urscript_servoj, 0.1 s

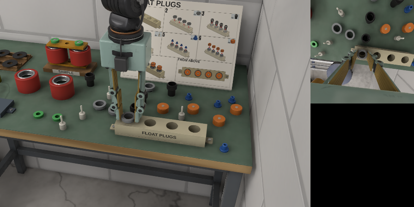R joints 29 42 106 0 32 -28, 692 -362 71, 0 0 -100, 0 -100 0, 42. Torso joints 163. Base. Camera -65 -571 661, 80 14 -58, 18 -98 2
servoj([0.4996, 0.7334, 1.8493, -0.0020, 0.5638, -0.4950])
rq_move(194)
set_torso([0.163])
set_base([0.000, 0.000, 0.0000])

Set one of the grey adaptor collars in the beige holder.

servoj([0.4997, 0.7366, 1.8507, -0.0020, 0.5589, -0.4950])
rq_move(205)
set_base([0.000, 0.000, -0.0001])
